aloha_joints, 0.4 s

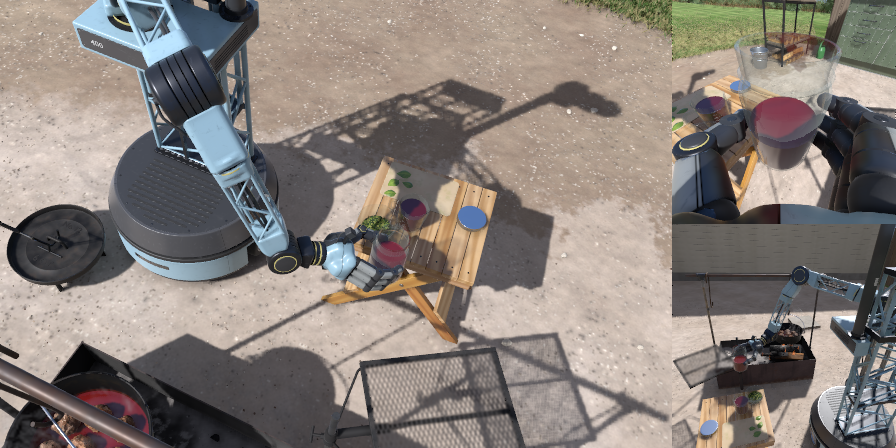R joints -47 76 16 90 99 54 -77, 251 787 692, -54 79 -31, 83 56 0, 85, tips 0 -55 176, 30 51 178, 0 53 178, -30 51 178. Torso joints 475. Camera 1015 889 1937, -53 -17 -83, -41 91 7
[-0.821, 1.326, 0.281, 1.562, 1.726, 0.934, -1.352, 0.56, 0.000, -0.055, 0.176, 0.030, 0.051, 0.178, 0.000, 0.053, 0.178, -0.030, 0.051, 0.178, 0.475]

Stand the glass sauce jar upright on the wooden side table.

[-0.967, 1.370, 0.273, 1.386, 1.548, 0.950, -1.162, 0.46, 0.000, -0.024, 0.171, 0.030, 0.034, 0.176, 0.000, 0.034, 0.176, -0.030, 0.034, 0.176, 0.475]
